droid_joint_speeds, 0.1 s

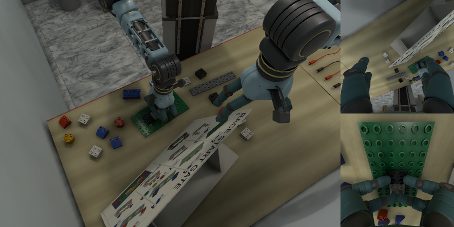R joints -20 7 -29 105 -13 -83 -3, 283 -136 9, 10 -13 -99, 83 55 1, 20, tips 19 -18 108, 19 18 108, -19 6 108, -19 -6 108. L joints 74 25 -71 96 -103 103 -23, 462 61 331, 0 0 -100, -2 -100 0, 112, tips 19 66 131, 19 -66 131, -19 -66 131, -19 66 131. Torso joints 842. Base. Camera 715 -125 792, -48 3 -88, 6 100 0

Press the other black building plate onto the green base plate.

[0.03, -0.01, 0.00, -0.15, 0.00, 0.11, 0.02, 0.95, 0.000, 0.000, 0.000, 0.000, 0.000, 0.000, 0.000, 0.000, 0.000, 0.000, 0.000, 0.000, 0.00, -0.01, 0.00, -0.02, 0.00, 0.00, -0.01, 0.00, 0.000, 0.000, 0.000, 0.000, 0.000, 0.000, 0.000, 0.000, 0.000, 0.000, 0.000, 0.000, -0.001, 0.000, 0.000, 0.00]
